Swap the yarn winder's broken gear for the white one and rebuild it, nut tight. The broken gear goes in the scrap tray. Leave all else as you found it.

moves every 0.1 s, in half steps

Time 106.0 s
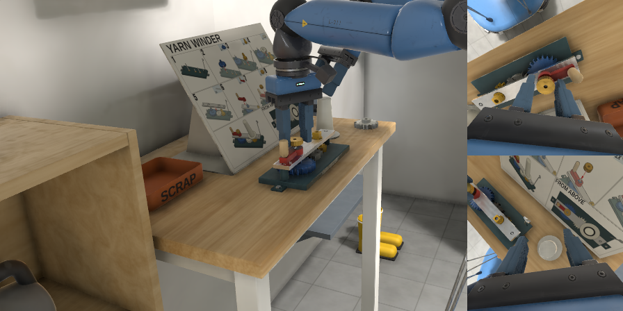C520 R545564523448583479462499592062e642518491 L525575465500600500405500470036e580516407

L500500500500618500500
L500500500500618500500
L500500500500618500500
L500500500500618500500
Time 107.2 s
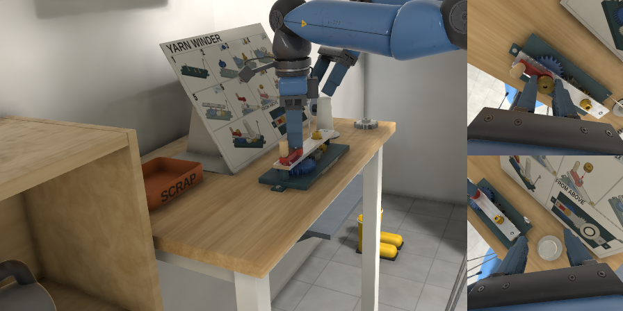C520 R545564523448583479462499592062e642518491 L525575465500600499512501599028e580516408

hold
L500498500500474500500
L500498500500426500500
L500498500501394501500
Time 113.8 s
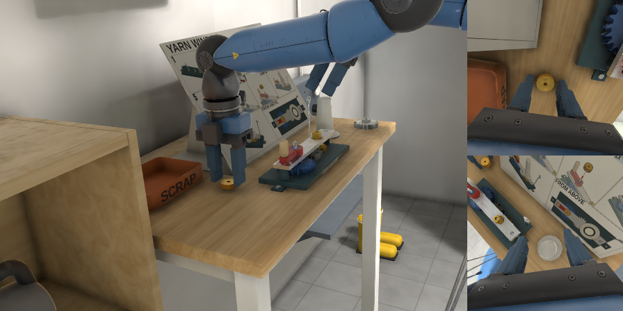C520 R545564523448583479462499592062e642518491 L491588454500600500585500448041e559509415

L513428504504500496500
L530418510511500492500
L549418516520500486515
L570432526530500482500
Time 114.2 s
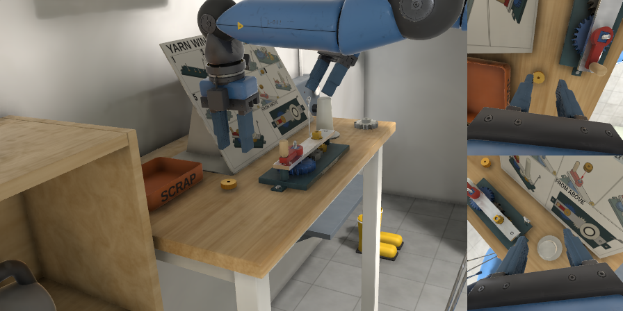C520 R545564523448583479462500592062e642518491 L498571456505599509585500448041e564512411

L587448532538500476500
L596466535540500472500
L596480535540500472500
L579494529536500476500
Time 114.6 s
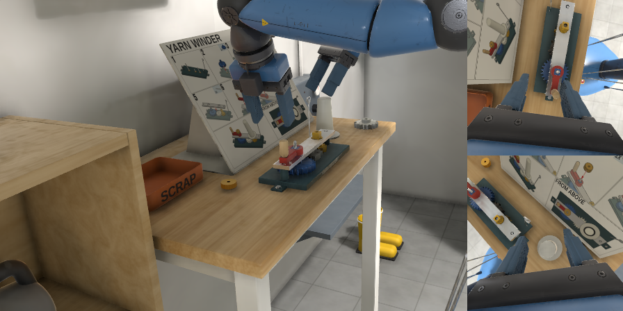C520 R545564523448583479462499592062e642518491 L518563464522590537585500448056e575516405

L559504520527500482500
L534516512516500490500
L514522506507500496500
L504514501
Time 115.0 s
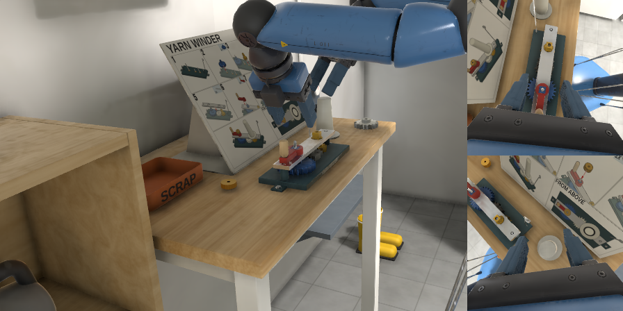C520 R545564523448583479462499592062e642518491 L526565467529582549585500448056e580517402

L501504501
hold
L500500500
hold
hold
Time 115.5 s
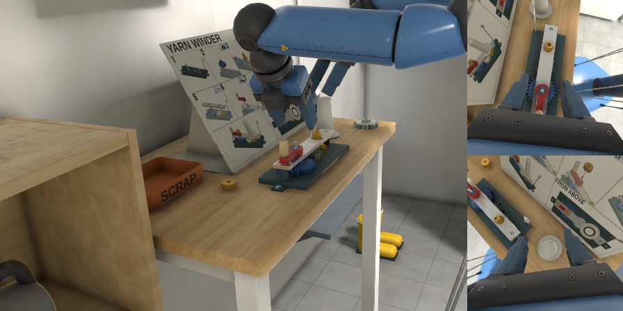C520 R545564523448583479462499592062e642518491 L526566467530582549585500448056e580517402

L500510500500500500488
L500524500
L500540500
L500548500
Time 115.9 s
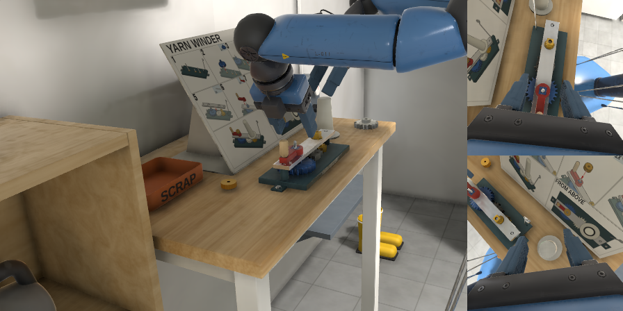C520 R545564523448583479462499592062e642518491 L526571467530582549585500448056e579517402

L501540499500498500500
L501526499
L501512499
hold
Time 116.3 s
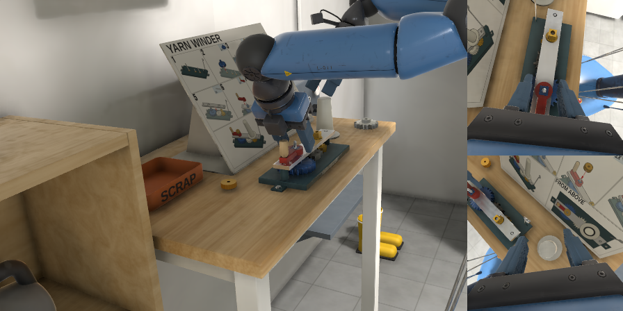C520 R545564523448583479462499592062e642518491 L526578467530582549586500448044e579517402

L500500500
L500500500500500500460
L500500500500500500460
L500500500500500500460
hold
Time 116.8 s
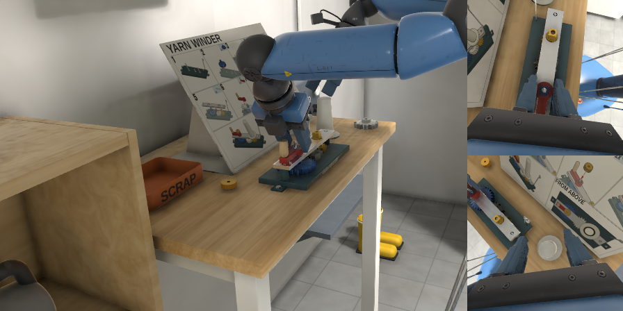C520 R545564523448583479462499592062e642518491 L526578467530582549586500448029e579517402

L500498500500500500470
hold
hold
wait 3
L500488500
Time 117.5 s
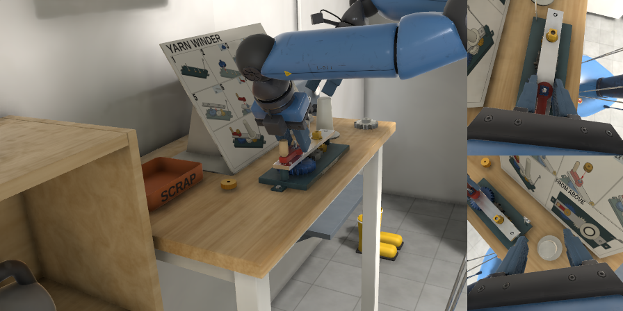C520 R545564523448583479462499592062e642518491 L526577467530582549586500448029e579517402

L500474500
L501462499
L501452499
L496444493
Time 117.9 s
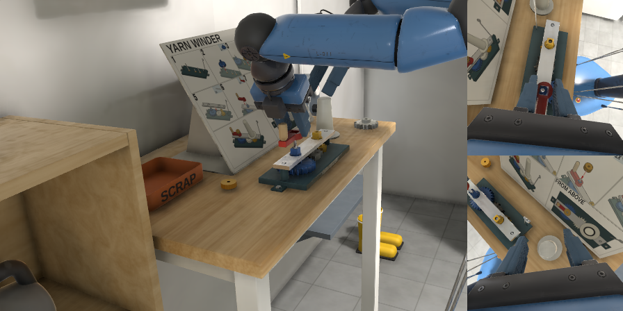C520 R545564523448583479462499592062e642518491 L526568467529582549586500449029e580517402

L489446483
L479464467
L469490452497502500500
L460516439
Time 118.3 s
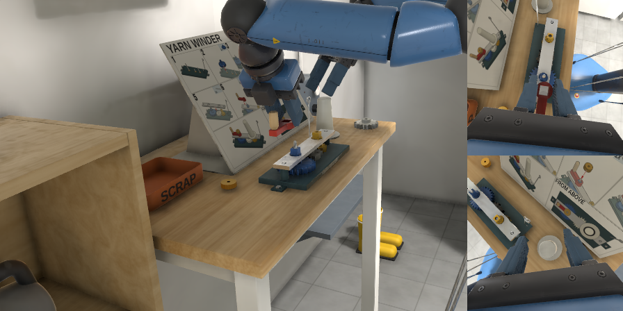C520 R545564523448583479462499592062e642518491 L521563458530582548585500448029e578517401

L455536429497500503500
L454546425497500503500
L454552427
L462566442
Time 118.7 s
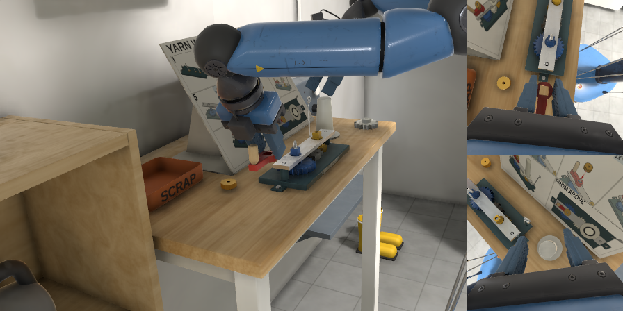C520 R545564523448583479462499592062e642518491 L511573442529583548585500448029e573516399

L473574459497500503500
L486566477
L494550491
L500534497
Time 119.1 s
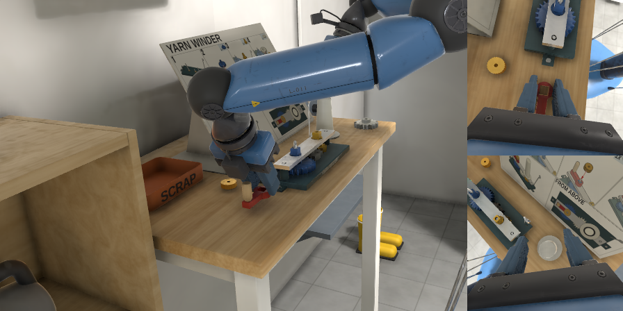C520 R545564523448583479462499592062e642518491 L508587438529584547585500448029e567514399

L501522499499500501516
hold
L500502500
hold
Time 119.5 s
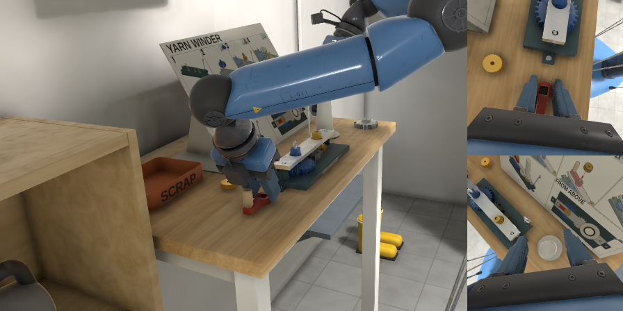C520 R545564523448583479462499592062e642518491 L508589438528584546585500448037e567514399

hold
hold
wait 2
L500486500
L501472501
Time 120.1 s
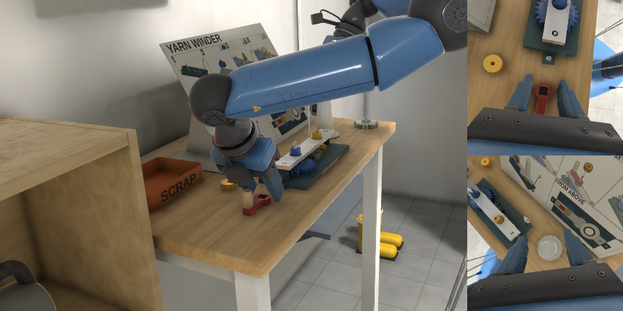C520 R545564523448583479462499592062e642518491 L508588438528584546585500448045e567514399

L506450509
L514434520501500499516
L527440541
L539454563
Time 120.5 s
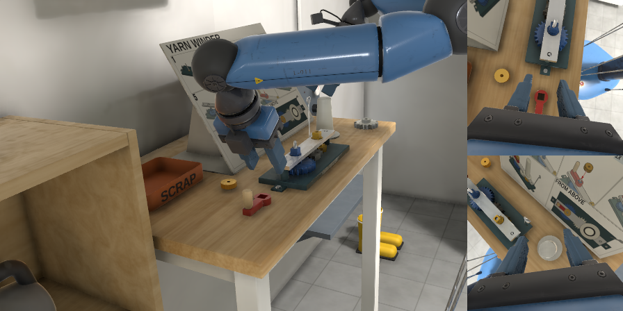C520 R545564523448583479462499592062e642518491 L511576443528584547585500448045e572516399

L549470578
L553480585
L556486588
L556488588
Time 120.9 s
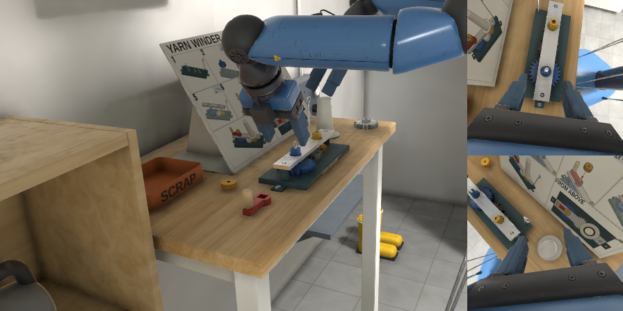C520 R545564523448583479462499592062e642518491 L522571461528584546585500448061e579517401

L553488582
L546488573
L532492553
L520496531
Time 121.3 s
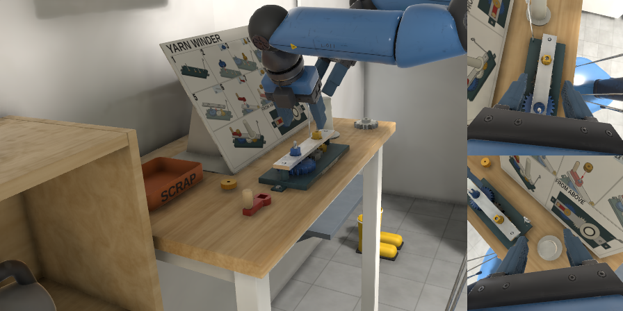C520 R545564523448583479462499592062e642518491 L532568477528584546585500448061e581517403

L508498514
L501498504
hold
hold
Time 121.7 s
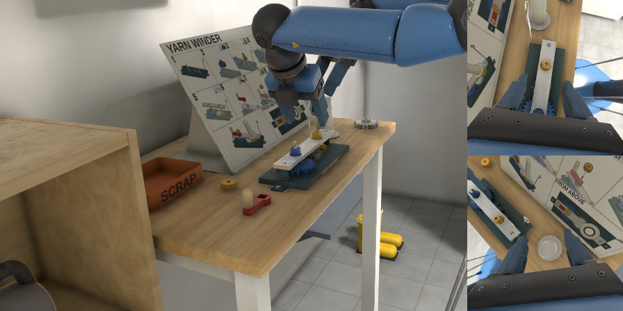C520 R545564523448583479462499592062e642518491 L533568478529584547585500448061e581517404

L501512501501500499488
L501526501
L500540500
L500548500
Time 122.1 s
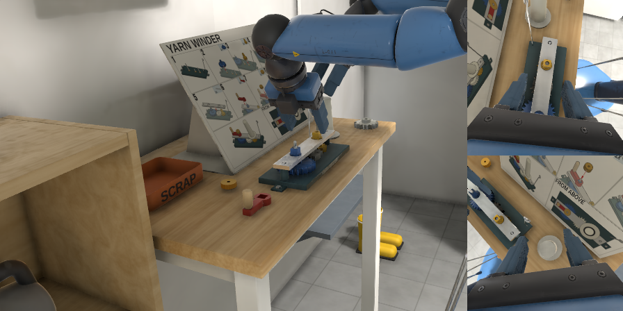C520 R545564523448583479462499592062e642518491 L533573479529583547585500448054e580517404

L500542500
L500528500
L501514499
hold
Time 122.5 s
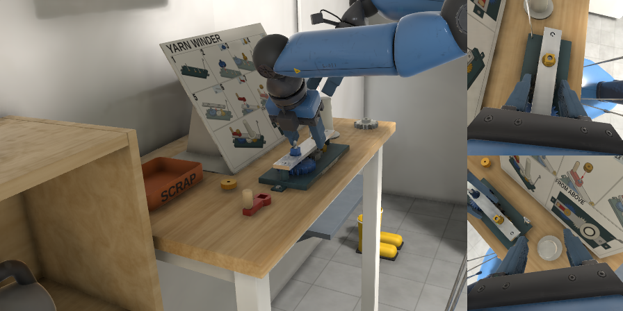C520 R545564523448583479462499592062e642518491 L533580479529583547585500448049e579516405

hold
L500498500500500500460
L500500500500500500460
L500500500500500500460
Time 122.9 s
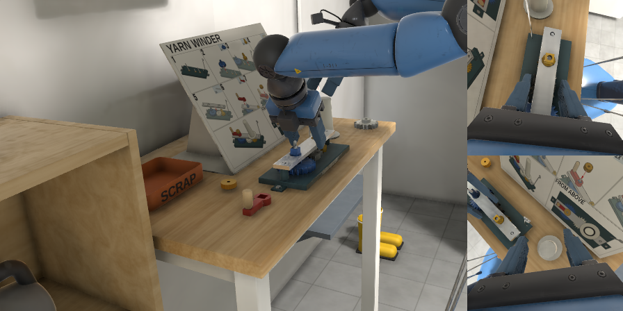C520 R545564523448583479462499592062e642518491 L533580479529583547585500448043e579516405

hold
L500498500500500500464
hold
hold
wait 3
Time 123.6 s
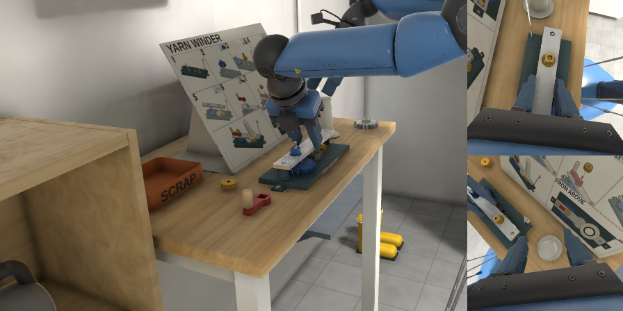C520 R545564523448583479462499592062e642518491 L533580479529583547585500448033e579516405

R513500504500508500487 L500488500
R530502513500518500500 L500474500
R556504526499532499500 L500460500
R576504537500546497500 L501450499
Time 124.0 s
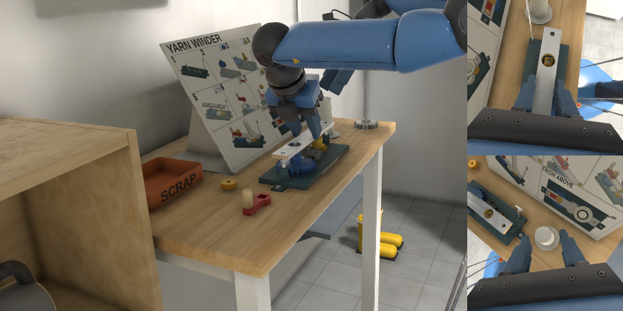C520 R554565527446583488479500598049e648518488 L533574479529583547585500448033e580517404

R592506542500554497500 L500440497500498500500
R596510543501556499500 L496434493500494500500
R579526537501546499500 L485434481500486500500
R555540527500532497500 L473442467500476500500
